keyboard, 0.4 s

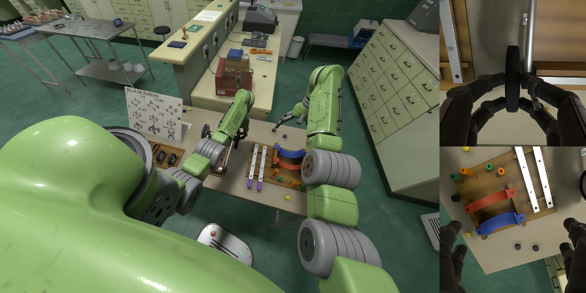R 343 521 447, 0 100 -1, -82 0 57, 126, tips 18 -74 147, 18 74 147, -18 74 147, -18 -74 147. L 109 675 544, 0 100 0, -96 0 28, 12, tips 19 13 146, 18 -15 146, -18 -14 146, -18 14 146. Base. Head 30 55. Camera 791, 0 83 56, 100 0 0

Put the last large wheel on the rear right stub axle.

L> a6 w2 x12
